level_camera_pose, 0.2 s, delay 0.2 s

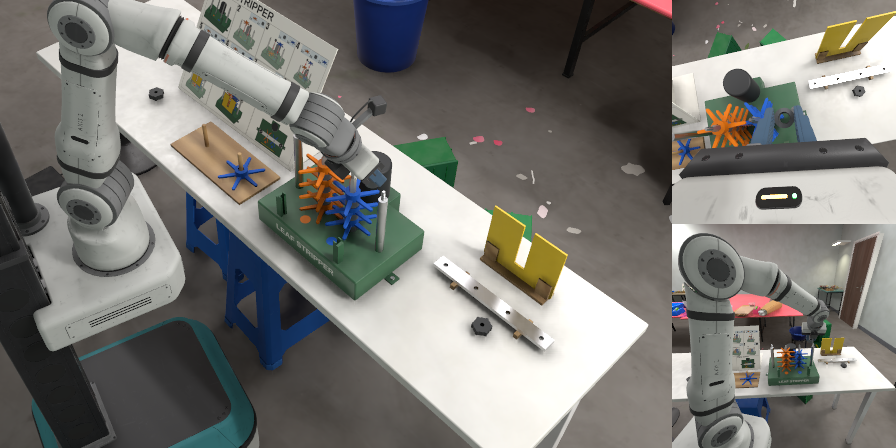R 76 987 988, 44 84 31, 59 0 -81, 26. Base. Camera 1252, 1 75 66, 100 -1 0
R519747497544584531559500419026 B500500500

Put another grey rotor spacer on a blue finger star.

R511748510539584537569500427017
